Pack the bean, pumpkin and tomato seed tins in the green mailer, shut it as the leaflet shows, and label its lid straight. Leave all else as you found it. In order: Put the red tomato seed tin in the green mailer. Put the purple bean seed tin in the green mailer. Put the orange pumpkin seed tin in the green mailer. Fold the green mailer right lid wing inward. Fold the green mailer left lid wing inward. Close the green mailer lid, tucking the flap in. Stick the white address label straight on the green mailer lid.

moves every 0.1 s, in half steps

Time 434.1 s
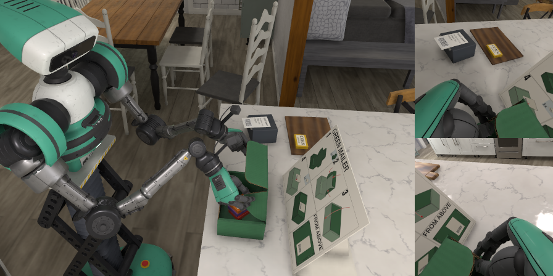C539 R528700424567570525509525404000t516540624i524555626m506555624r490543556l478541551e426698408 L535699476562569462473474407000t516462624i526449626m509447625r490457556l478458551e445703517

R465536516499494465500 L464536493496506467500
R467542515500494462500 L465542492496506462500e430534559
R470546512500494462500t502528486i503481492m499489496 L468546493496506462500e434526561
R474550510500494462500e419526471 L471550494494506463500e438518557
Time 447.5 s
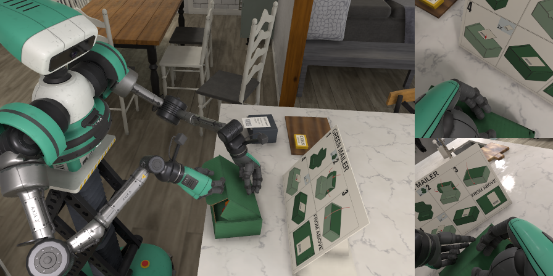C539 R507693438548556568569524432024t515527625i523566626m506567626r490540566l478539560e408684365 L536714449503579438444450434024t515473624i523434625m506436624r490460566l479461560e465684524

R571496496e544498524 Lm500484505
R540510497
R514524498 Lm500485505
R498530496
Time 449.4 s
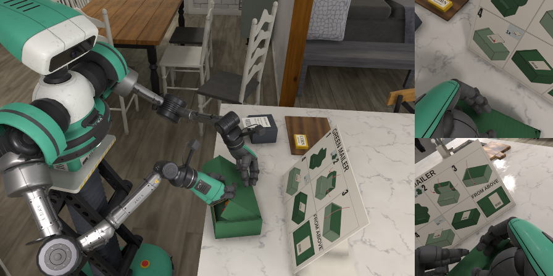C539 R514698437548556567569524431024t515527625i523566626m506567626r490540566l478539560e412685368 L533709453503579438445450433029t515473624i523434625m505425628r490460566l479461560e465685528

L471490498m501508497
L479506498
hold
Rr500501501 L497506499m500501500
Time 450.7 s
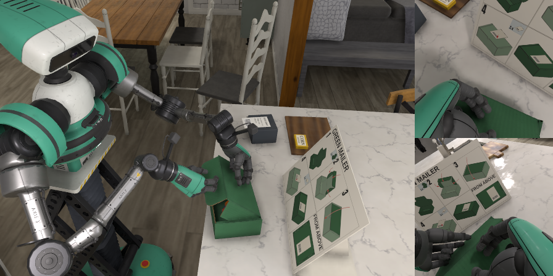C539 R498696443548556567569524431024t515527625i523566626m506567626r490541566l478539560e407686366 L528708453503579438445450433025t515473624i523434625m506434625r490460566l479461560e464687529

R461524531500500500500e484516509
R486532526e494518516
R507544519e499518516
R517548508e497514512 L497504499
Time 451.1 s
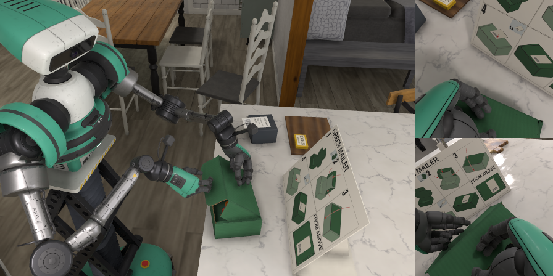C539 R496703448548556567569523431024t515527625i523566626m506566626r490541566l478539560e405690369 L528708453503579438445450433024t515473624i523434625m506435625r490460566l479461560e463687529

R521546502e498512510
R521540502e501510511 L497504499
R521534503m500501500e503510512 L497504499m500499501
R523528503e506506513
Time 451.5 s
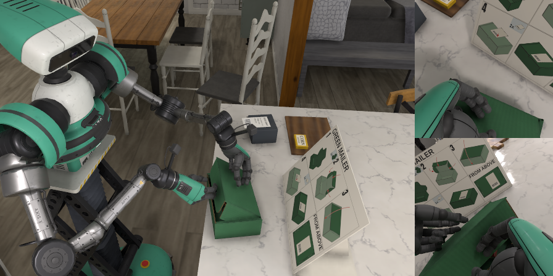C539 R500711449548556567569524431022t515527625i523564625m506566625r490541566l478539560e405692371 L527709453503579438445450433025t515473624i523434625m506434625r490460566l479461560e463687529

R526522504i501502500e509506511 L499504498
R526516504e514504511
R519508502i501506501
Ri501507502 L499504498
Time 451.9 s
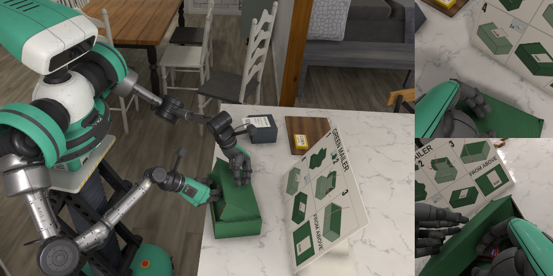C539 R504714449548556567569524431022t515527625i523562624m506567625r490541566l478539560e407693373 L527709453503579438445450433025t515473624i523434625m507434625r490460566l479461560e463687529

Ri501508502
Ri501508502 Lm499498500
Ri501508502
R498500496i501509502 L497506499
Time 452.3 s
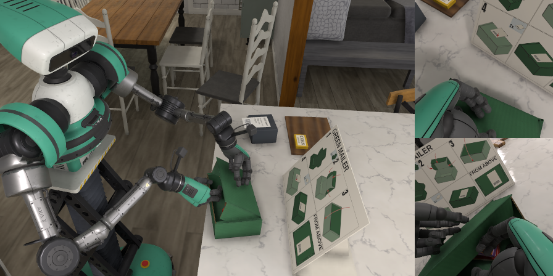C539 R504714449548556567569524431023t515527625i523564625m506567625r490541566l478539560e407693373 L527709453503579438445450433025t515473624i523434625m506434625r490460566l479461560e463687529

R489504496500502500500 L496508500m499498501
R485506496i502508501 L493510499
R486508498 L490512498501502502500
R489506496 L490514498m499498502
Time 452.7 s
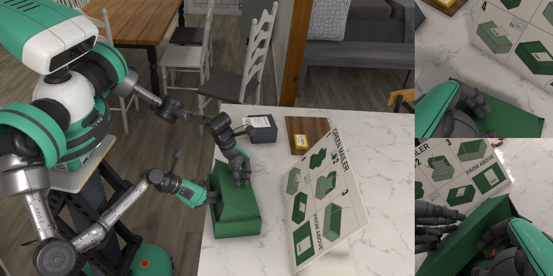C539 R501716449548556567568524431026t515528625i524569626m506567625r490541566l478539560e404693372 L527710453503579438445450433025t515473624i523434625m506434624r490460566l479461560e463688529

R489504496i501503500 L490516498
R488500497 L490516498m499497502
R486498498i501501500 L488516499
R481496498 L490516498
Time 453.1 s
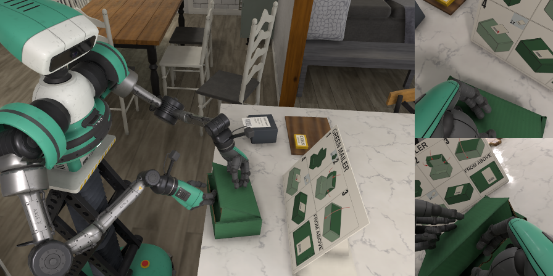C539 R498717448548556567568524431025t515527625i524569626m506567625r490541566l478539560e402694371 L526711453503579439444450433024t515473624i523434625m506435625r490460566l479461560e462689530

R472494497i500501500 L490518498m499496503
R460490494i500501500 L490518498
R448486493i500499500e469486475 L493516499
R455486494i500497500 L496510500m500496501
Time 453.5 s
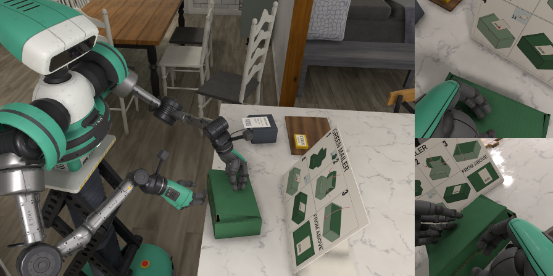C539 R489715447549556567568523431025t515527625i524569626m506567625r490541566l478539560e397692368 L525714453503579439445450433025t515473624i523434625m506434626r490460566l479461560e461690530

R477492497 L497508499
Ri499498500
hold
Lm500496501
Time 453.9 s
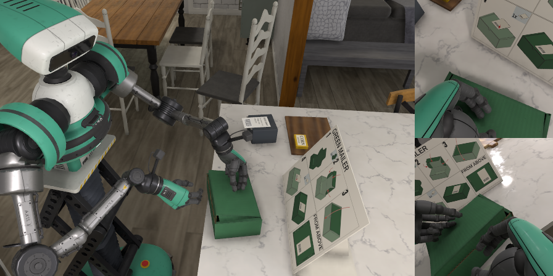C539 R487714447549556567568523431024t515527625i523566626m506567625r490541566l478539560e395692367 L524714453503579439445450433025t515473624i523434625m506434625r490460566l479461560e461690530

hold
L497506499498498501500
R500500500 L497512499
L496520500
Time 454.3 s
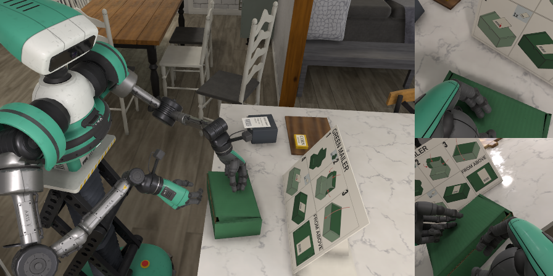C539 R487714447549556567568523431024t515527625i523566626m506567625r490541566l478539560e395692367 L524715452503579438445450433025t515473624i523434625m506433625r490460566l479461560e460690531

L498524501
L498522501e498502505
L500516500
hold
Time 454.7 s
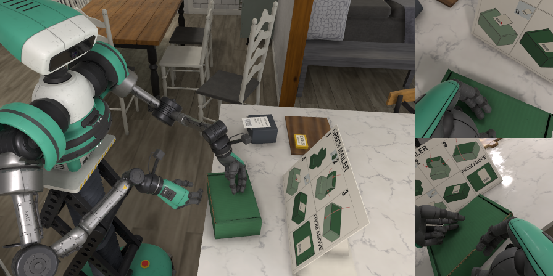C539 R487714447549556567568523431024t515527625i523566626m506567625r490541566l478539560e395692367 L524717453503579438445450433024t515473624i523434625m506436624r490460566l479461560e460691532

Lm500494503
Lm500493503
hold
R503518505 L499496498m500492503
R503544512 L499476498
R507562519 L499460498m499493502
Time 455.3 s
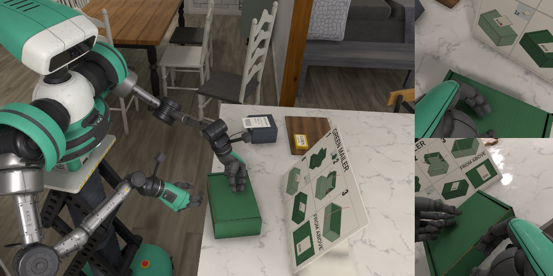C539 R488720448549556567568523431024t515527625i523566626m506567625r490541566l478539560e395693368 L524715453503579438445450433027t515473624i523434625m506429627r490460566l479461560e460690531

R509564524e499524527 L499450498m500500499
R518552525e511520528 L500462500m500504498
R526534523e521516528 Lm500505498
R533514518 L500496500
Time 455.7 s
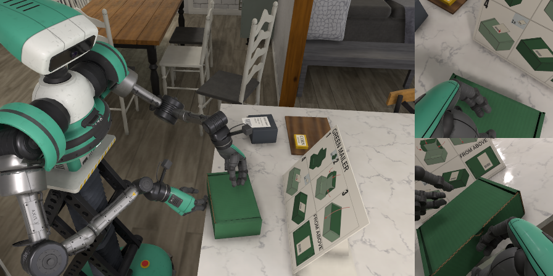C539 R492729453549556567568523431024t515527625i523566626m506567625r490541566l478539560e397698374 L524709453503578438445449433025t515473624i523434625m506432625r490460566l479461560e462688530

R534504511 L500500500
R533498505
R532498503
R533498505i501502500
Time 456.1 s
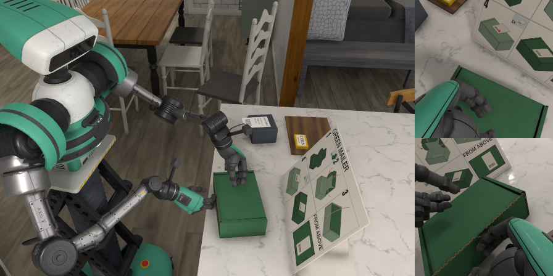C539 R499730455549556567568524431023t515527625i523565625m506567625r490541566l478539560e401699378 L524709452503578438445449433025t515473624i523434625m506433625r490460566l479461560e462688530

R533498505
R525498502
Ri501502500
R502500499
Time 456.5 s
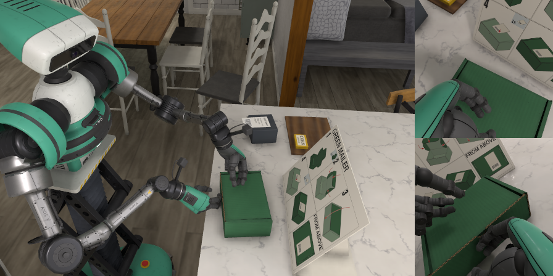C539 R503730455549556567568524431024t515527625i524566625m506567625r490541566l478539560e404699380 L524709453503578438445449433025t515473624i523434625m506433625r490460566l479461560e462688530

hold
Ri500502501
hold
hold
R500500500
Ri500502500
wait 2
R478484499 L501484513504502498500t500502500i500497500m500497500
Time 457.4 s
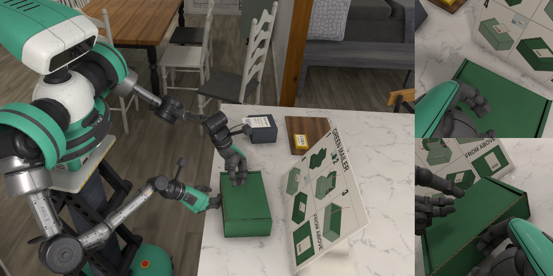C539 R503730455549556567568523431024t515527625i524567625m506567625r490541566l478539560e404699380 L524709453503578438445449433025t515473624i523434625m506433625r490460566l479461560e462688530

R454466497e480492476 L503472530508506494500
R448446493i500499500e479486468 L506476557516510486500m500498500
R455432488e487480466 L508490580522514481500
R466424478495496498500e492472459 L511498601527516477500
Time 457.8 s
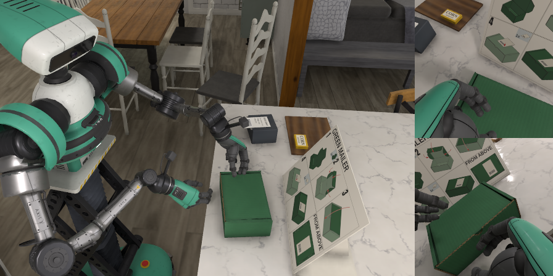C539 R494720453549556567568523430024t515527625i524567625m506567625r490541566l478539560e401696374 L525705463506584446437461432030t514475624i523431625m506431625r490460566l479461560e462686538

R476428467487490495500 L513500611528518474500
R492444449474482492500 L514502612530520473500e473476600
R503460435465476490500 L514500612530520475500e467468601
R505472425459472488500 L512500611530518475500e460464600
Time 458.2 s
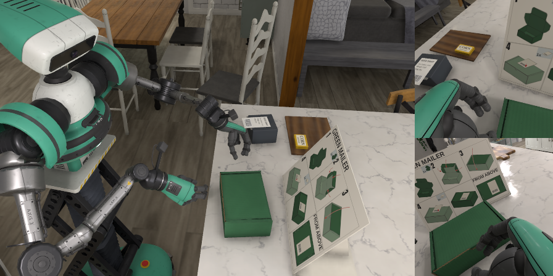C539 R491708443544565562576509436024t515527625i524567625m506567625r490541566l478539560e400686364 L529705487516591463423488437030t514475624i523431625m506431625r490460566l479461560e457682559

R506474422457470487500 L510500612530518473500
R506474422457470487500 L511502614530518473500
R506470422454470486500 L511502614530520473500
R506472422454470486500 L512502613530520473500
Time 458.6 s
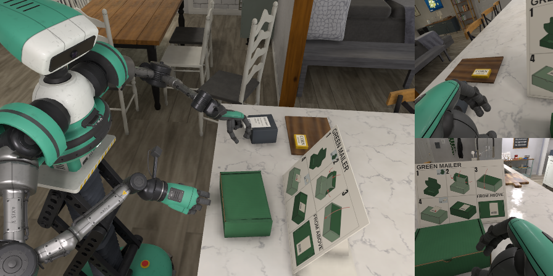C539 R492703427538579548588484455024t515527625i524567625m506567625r490541566l478539560e394671352 L531706511530593480416516448030t514475624i523431625m506431625r490460566l479461560e446672578

R507472424456470485500 L512502613530518473500
R507474424457470487500 L513502615530518473500
R506474422457470487500 L512502613530518473500
R506476422457472487500 L512502613530518473500
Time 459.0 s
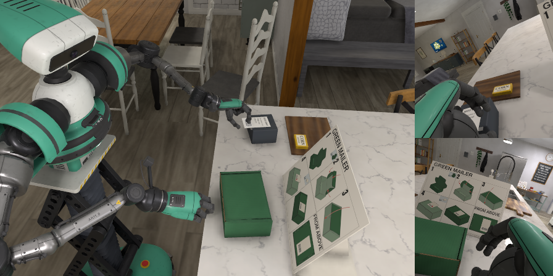C539 R494698410537588530593466484024t515527625i524567625m506567625r490541566l478539560e387658347 L535706536546589494415542467030t514475624i523431625m506431625r490460566l479461560e434656592

R506478427458472486500 L511504610528518474500
R507480438464476488500 L508504600525516478500
R504482447469480490500 L508504584522514481500
R503488459475486494500 L508502565517510485500
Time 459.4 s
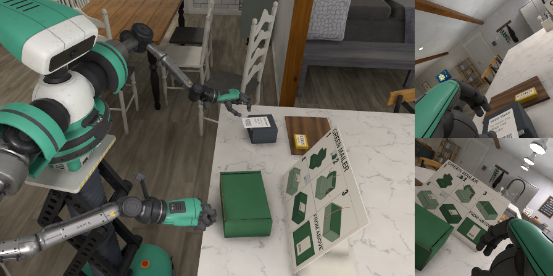C539 R495694396540591514590459510024t515527625i524567625m506567625r490541566l478539560e381650345 L537706557560580503421560486030t514475624i523431625m506431625r490460566l479461560e429641595

R502492471482490495500 L505502548513508490500
R502496486490494498500 L504500527
L501500511503500497500
R500498500
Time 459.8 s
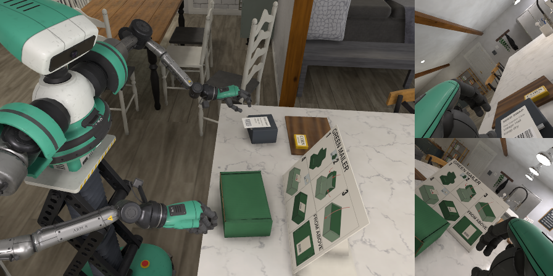C539 R495693392541591508589458519024t515527625i524567625m506567625r490541566l478539560e380648345 L538707564564577506424564493030t514475624i523431625m506431625r490460566l479461560e428638595

L499500498500500500500
hold
hold
L496510495502500490500
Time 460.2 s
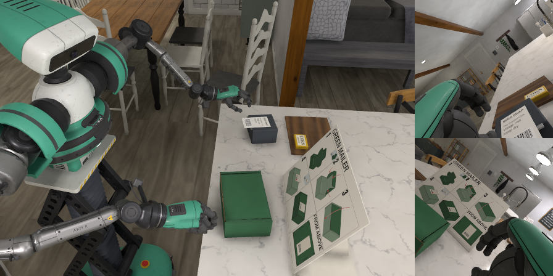C539 R495692392541591508589458519024t515527625i524567625m506567625r490541566l478539560e380648345 L538707563564577506424564493030t514475624i523431625m506431625r490460566l479461560e428638595

L489522490502500479500
L483534486503500472500
R500500500 L479536483503500468500
L481536482503500468500
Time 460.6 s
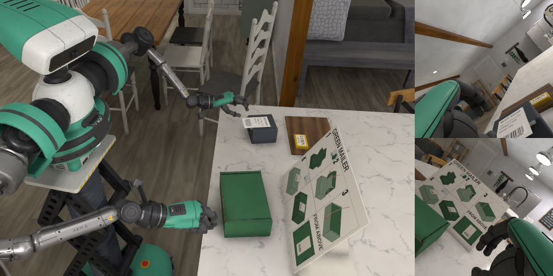C539 R495692392541591508589458519024t515527625i524567625m506567625r490541566l478539560e380648345 L535712561576564507436577494030t514475624i523431625m506431625r490460566l479461560e429648595

L484534483502500471500
L495532489501500478500
L506530495502500486500
L514526498e509536487
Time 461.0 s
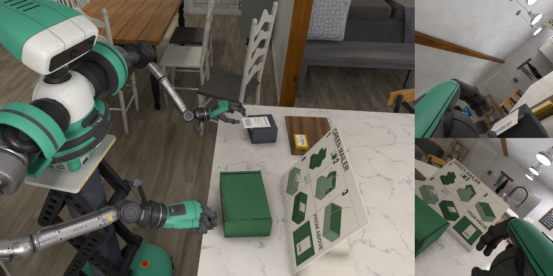C539 R495693392541591508589458519024t515527625i524567625m506567625r490541566l478539560e380648345 L534718558586551508449586495030t514475624i523431625m506431625r490460566l479461560e429660592

L517524499e512526488
L521520502
L519518502
L510512502
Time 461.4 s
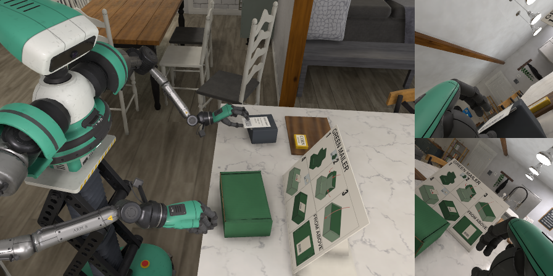C539 R495692392541591508589458519024t515527625i524567625m506567625r490541566l478539560e380648345 L538723559586550508450586496030t514475624i523431625m506431625r490460566l479461560e431666590

hold
L500500500
Lt501497500i500503500m500502500
Lt501495500i500505500m500505500
hold
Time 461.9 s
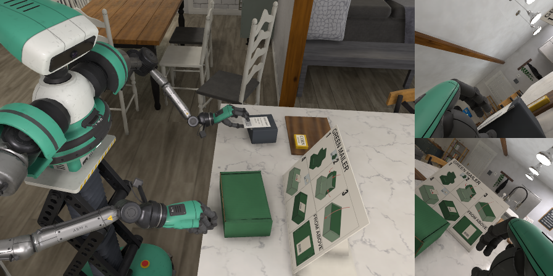C539 R495693392541591508589458519024t515527625i524567625m506567625r490541566l478539560e380648345 L539723558586550508450586496025t515473624i523433625m506433625r490460566l479461560e431666589

Lt500496500i500505500m500505500
Lt500496500i500505500m500505500
Li500505500m500505500
Lt500496500i500505500m500505500
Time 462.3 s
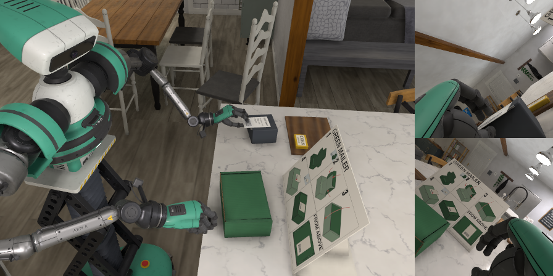C539 R495693392541591508589458519024t515527625i524567625m506567625r490541566l478539560e380648345 L539723558586550508450586496014t515468624i523439625m506439625r490460566l479461560e431666589

Lt500496500i500505500m500505500
Lt500496500i500505500m500505500
Lt500496500i500506500m500505500
Lt500496500i500506500m500505500
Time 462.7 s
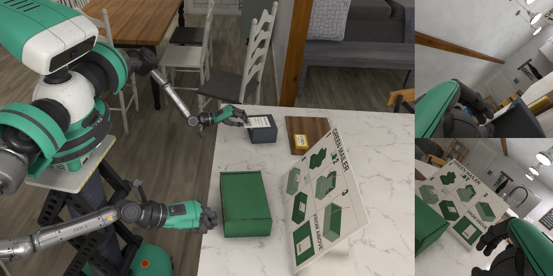C539 R495693392541591508589458519024t515527625i524567625m506567625r490541566l478539560e380648345 L539723558586550508450586496003t515463624i523445626m506445625r490460566l479461560e431666589

Lt500496500m500504500
Lt500494500i500501499m500500499
R500500500 Lt500495498i499504498m500502498
Lt500491497i499506498m500504498r500500498l500500498
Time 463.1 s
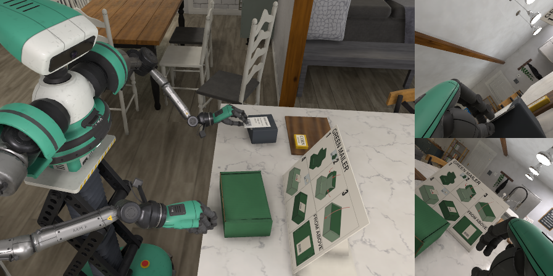C539 R495692392541591508589458519024t515527625i524567625m506567625r490541566l478539560e380648345 L538723558586550508450586496001t515462625i524446626m506446625r490460566l479461560e431666589

Lt501489495i498509497m500507497r500500497l500500497
L500498500r500500497l501500497
L500488500t501489496r500500497l501499497
L497476499r500500497
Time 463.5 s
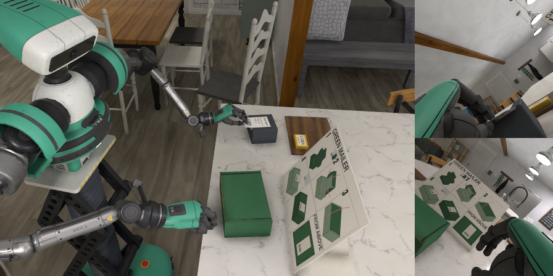C539 R495693392541591508589458519024t515527625i524567625m506567625r490541566l478539560e380648345 L539722559586550508450587496000t516461624i524448626m507448625r490460563l479461556e431665590

L496466500m499505498r500500497l500500498
L493462499r500500497l500500498
L493458499l500500498
L495456498498500501500r500499497l500499498
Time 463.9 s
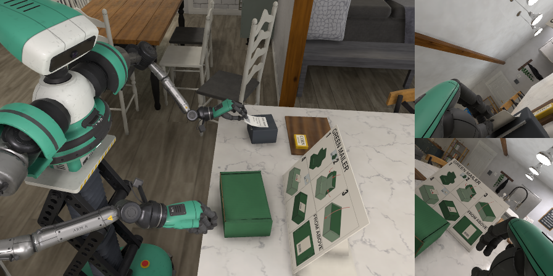C539 R495693392541591508589458519024t515527625i524567625m506567625r490541566l478539560e380648345 L538716558586550508450586496000t515460624i524449625m507448625r490460559l479460554e431659592

L496444500498500505500
L496434500500500509500
L496432500500500509500r500499499l500499499
L495442498499500507500
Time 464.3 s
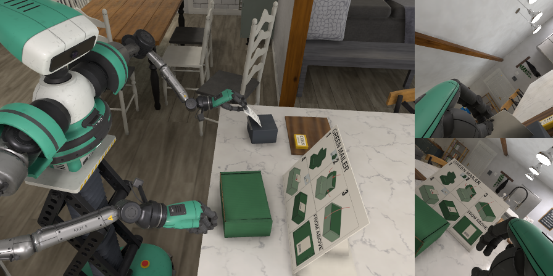C539 R495693392541591508589458519024t515527625i524567625m506567625r490541566l478539560e380648345 L537703558583555508446584495000t515460624i524449625m506448625r490459557l479459552e429647595

L496464500
Lr499499499
hold
hold
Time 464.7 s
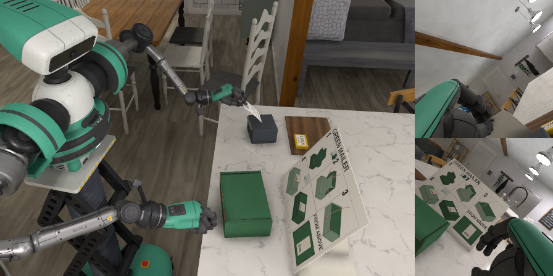C539 R495693392541591508589458519024t515527625i524567625m506567625r490541566l478539560e380648345 L536698558583556508444583495000t515460624i524449625m506448625r490458556l478458551e428642595

hold
R509498505496494502500 L498494472
R518498511495488504500 L495488441
R531496519492482506500 L492484411
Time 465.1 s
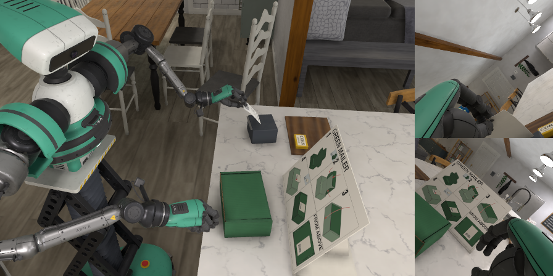C539 R497692393539592508589460523024t515527625i524567625m506567625r490541566l478539560e382650345 L536697553583556508444583494000t515460624i524449625m506448625r490458556l478458551e429645595

R537496523489478509500 L492482396500502500500
R544494528487472510500 L493478384
R548494533485468511500 L491478381
R552494538483466512500 L490478377500502500500
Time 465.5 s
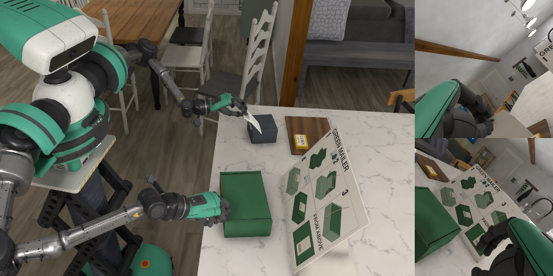C539 R505692399530595508585469543024t515527625i524567625m506567625r490541566l478539560e396654347 L534693530583556507444583495000t515460624i524449625m506448625r490458556l478458551e433659591

R555494539483464515500 L490478377e539588447
R556494540483464515500 L490478377e545584435
R556494540483464515500 L491476379499502498500e546580424
R556496540482464513500 L490478377e545576416
